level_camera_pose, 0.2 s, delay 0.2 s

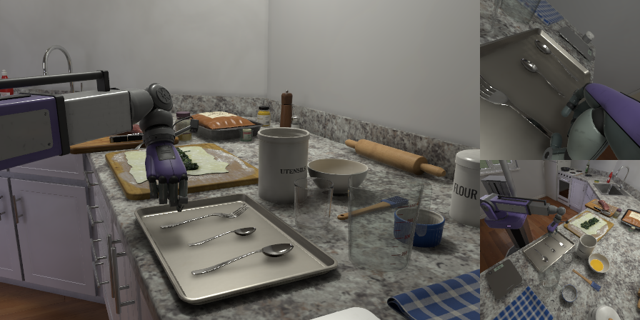R -131 325 826, -1 100 4, 38 4 -92, 13, tips 18 25 104, 17 70 105, 6 36 87, -9 31 78, -18 32 71. Camera 366, 0 26 97, 100 0 0
R467581457499600504538504408013t500500500i500500500m500500500r500500500l500500500

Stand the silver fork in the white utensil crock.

R468588457499600503540504408013r499500499
